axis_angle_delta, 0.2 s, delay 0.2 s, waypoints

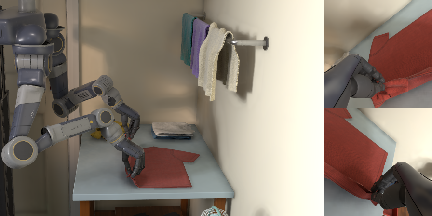R 415 -204 53, 0 0 -100, 100 -5 0, 0, tips 15 38 125, 22 51 126, 5 51 125, -12 47 122, -27 49 109. L 418 63 97, 0 1 -100, -100 -7 0, 0, tips 16 -41 125, 22 -54 127, 3 -49 125, -12 -47 122, -28 -49 110. Base. Camera 311 -1672 740, 13 95 -29, 99 -12 5

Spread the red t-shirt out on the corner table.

right position: 1.0 -0.1 -0.2; rotation: 0.63 0.15 0.76 0.1; thumb: 0.4 3.5 -1.7; index: -0.3 -2.1 -1.0; middle: 0.0 -0.9 -0.5; ring: 0.0 0.1 0.0; little: 0.0 0.0 0.0
left position: 4.0 -0.5 -1.0; rotation: -0.12 0.00 -0.99 4.0; thumb: 0.4 -3.6 -1.8; index: -0.3 2.2 -1.0; middle: 0.2 0.7 -0.4; ring: 0.0 -0.1 0.0; little: 0.0 0.0 0.0
base: 0.0 0.0 0.0
